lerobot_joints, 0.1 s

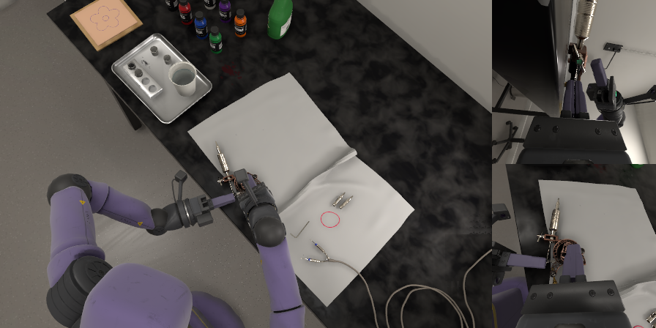R joints 58 0 -65 74 -132 42 -26, 436 181 58, 36 74 -57, 93 -22 31, 0. L joints 38 65 -90 103 -91 -52 61, 380 187 16, 92 -39 -2, 3 2 100, 0. Torso joints 272. Camera 222 -39 1034, 23 25 -94, 75 -67 1
{"right_j1.pos": 58.1, "right_j2.pos": -0.1, "right_j3.pos": -64.7, "right_j4.pos": 73.8, "right_j5.pos": -132.3, "right_j6.pos": 42.3, "right_j7.pos": -25.9, "right_grip.pos": 0, "left_j1.pos": 38.1, "left_j2.pos": 65.3, "left_j3.pos": -89.9, "left_j4.pos": 103.0, "left_j5.pos": -91.3, "left_j6.pos": -51.9, "left_j7.pos": 60.6, "left_grip.pos": 1, "t1.pos": 272.3}

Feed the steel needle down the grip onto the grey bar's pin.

{"right_j1.pos": 58.1, "right_j2.pos": -0.1, "right_j3.pos": -64.7, "right_j4.pos": 73.8, "right_j5.pos": -132.4, "right_j6.pos": 42.3, "right_j7.pos": -25.9, "right_grip.pos": 0, "left_j1.pos": 38.1, "left_j2.pos": 65.4, "left_j3.pos": -89.8, "left_j4.pos": 102.8, "left_j5.pos": -91.4, "left_j6.pos": -51.8, "left_j7.pos": 61.0, "left_grip.pos": 3, "t1.pos": 272.3}
